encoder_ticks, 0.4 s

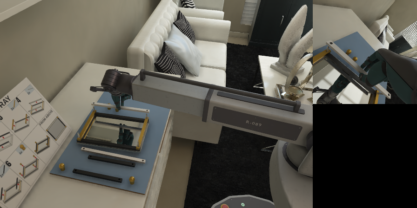R joints 5 87 242 -33 -82 77, 778 -128 94, -5 3 -100, 19 -98 -4, 11, tips 15 35 122, 23 62 122, 6 60 123, -8 29 69, -17 31 61. Torso joints 614. Base. Camera 365 696 839, 22 -75 -63, -96 -29 2
2101,3043,242,1677,1117,2920,11,15,35,122,23,62,122,6,60,123,-8,29,69,-17,31,61,614,0,0,2048

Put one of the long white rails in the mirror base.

2099,3039,239,1677,1135,2911,0,15,40,120,23,61,122,6,57,122,-8,29,67,-16,31,62,614,0,0,2048
